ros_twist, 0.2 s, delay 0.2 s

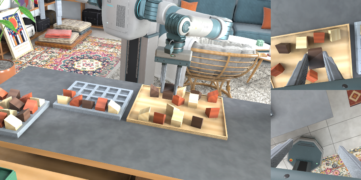R 514 -93 257, 0 0 -100, 0 -100 0, 128. L 505 644 132, 0 1 -100, 44 -90 -1, 39. Base. Camera 1329 1114 620, -70 -54 -47, -64 77 7

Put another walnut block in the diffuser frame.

right_twist: {linear: {x: 0.000, y: 0.000, z: 0.000}, angular: {x: 0.00, y: 0.00, z: 0.00}}
right_gripper: {position: 0.128}
left_twist: {linear: {x: 0.102, y: -0.215, z: 0.000}, angular: {x: 0.00, y: 0.00, z: 0.00}}
left_gripper: {position: 0.027}
cmd_vel: {linear: {x: 0.000, y: 0.000}, angular: {z: 0.00}}
